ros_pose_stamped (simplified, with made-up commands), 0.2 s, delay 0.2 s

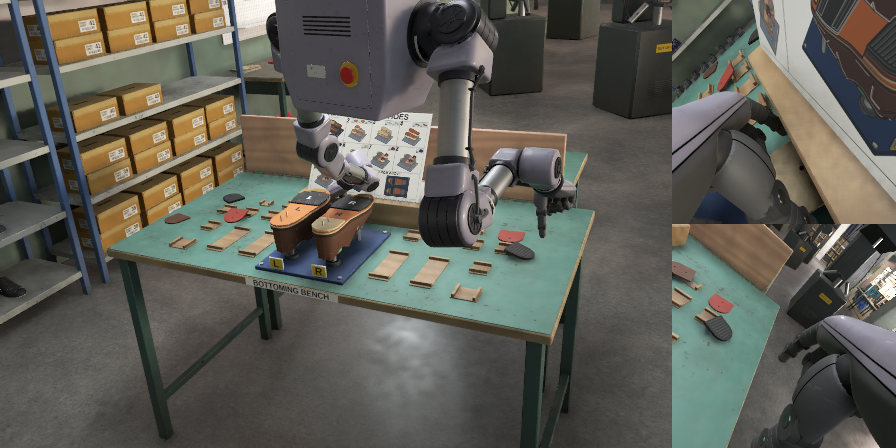R 306 -288 220, 16 0 -99, 97 19 15, 55, tips 15 -2 125, 25 94 126, 5 44 74, -11 40 66, -27 38 59. L 403 493 13, -1 -1 -100, 21 -98 1, 61, tips 15 5 124, 25 -98 125, 5 -44 75, -11 -40 66, -27 -38 60. Base. Camera -995 -871 837, 66 64 -40, 67 -74 -7
right_pose: {position: {x: 0.3064, y: -0.2882, z: 0.2199}, orientation: {x: 0.636, y: 0.767, z: 0.050, w: 0.060}}
right_gripper: {position: 0.0553}
right_thumb: {thumb_x: 0.0151, thumb_y: -0.0015, thumb_z: 0.1246}
right_index: {index_x: 0.0248, index_y: 0.0937, index_z: 0.1262}
right_middle: {middle_x: 0.0050, middle_y: 0.0438, middle_z: 0.0742}
right_ring: {ring_x: -0.0113, ring_y: 0.0401, ring_z: 0.0660}
right_little: {little_x: -0.0271, little_y: 0.0377, little_z: 0.0593}
left_pose: {position: {x: 0.4031, y: 0.4929, z: 0.0132}, orientation: {x: 0.995, y: 0.103, z: -0.007, w: 0.005}}
left_gripper: {position: 0.0609}
left_thumb: {thumb_x: 0.0152, thumb_y: 0.0051, thumb_z: 0.1242}
left_index: {index_x: 0.0252, index_y: -0.0976, index_z: 0.1254}
left_middle: {middle_x: 0.0050, middle_y: -0.0438, middle_z: 0.0746}
left_ring: {ring_x: -0.0113, ring_y: -0.0400, ring_z: 0.0658}
left_little: {little_x: -0.0270, little_y: -0.0377, little_z: 0.0598}
base: {forward: 0.0000, left: 0.0000, turn_left: 0.000}

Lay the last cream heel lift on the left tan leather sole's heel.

right_pose: {position: {x: 0.3063, y: -0.2882, z: 0.2199}, orientation: {x: 0.636, y: 0.767, z: 0.050, w: 0.060}}
right_gripper: {position: 0.0551}
right_thumb: {thumb_x: 0.0148, thumb_y: -0.0022, thumb_z: 0.1240}
right_index: {index_x: 0.0248, index_y: 0.0936, index_z: 0.1262}
right_middle: {middle_x: 0.0050, middle_y: 0.0439, middle_z: 0.0735}
right_ring: {ring_x: -0.0114, ring_y: 0.0401, ring_z: 0.0661}
right_little: {little_x: -0.0272, little_y: 0.0381, little_z: 0.0590}
left_pose: {position: {x: 0.4031, y: 0.4928, z: 0.0026}, orientation: {x: 0.995, y: 0.103, z: -0.006, w: 0.005}}
left_gripper: {position: 0.0605}
left_thumb: {thumb_x: 0.0153, thumb_y: 0.0046, thumb_z: 0.1243}
left_index: {index_x: 0.0250, index_y: -0.0961, index_z: 0.1255}
left_middle: {middle_x: 0.0050, middle_y: -0.0438, middle_z: 0.0745}
left_ring: {ring_x: -0.0112, ring_y: -0.0401, ring_z: 0.0656}
left_little: {little_x: -0.0270, little_y: -0.0377, little_z: 0.0597}
